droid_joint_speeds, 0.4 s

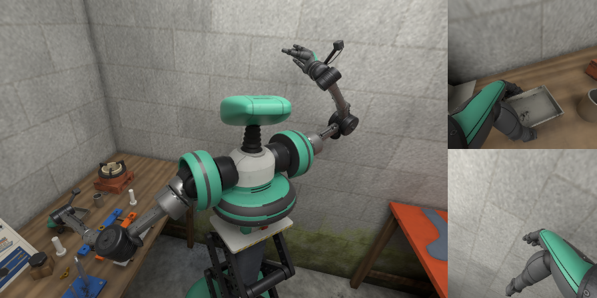R joints 2 102 101 131 -102 98 -32, 205 -265 772, 86 44 25, 45 -89 3, 96, tips 15 -12 123, 21 106 124, 4 106 125, -13 107 122, -28 104 102. L joints -10 59 19 71 67 -38 30, 446 663 25, 34 -28 -90, -63 -78 0, 85, tips 15 2 124, 21 -97 126, 4 -100 125, -12 -101 122, -28 -100 104. Torso joints 279. Base. Camera -508 436 871, 74 -44 -51, -48 -87 5

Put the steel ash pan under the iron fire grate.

[0.00, 0.00, 0.00, 0.00, 0.00, 0.00, 0.00, 0.00, 0.000, 0.000, 0.000, 0.000, 0.000, 0.000, 0.000, 0.000, 0.000, 0.000, 0.000, 0.000, 0.000, 0.000, 0.000, 0.01, 0.00, -0.01, -0.01, 0.00, 0.00, -0.01, 0.33, 0.001, -0.032, 0.000, 0.000, 0.014, 0.001, 0.000, 0.006, 0.000, 0.000, 0.012, 0.000, 0.000, -0.010, -0.005, 0.000, 0.000, 0.000, 0.000]
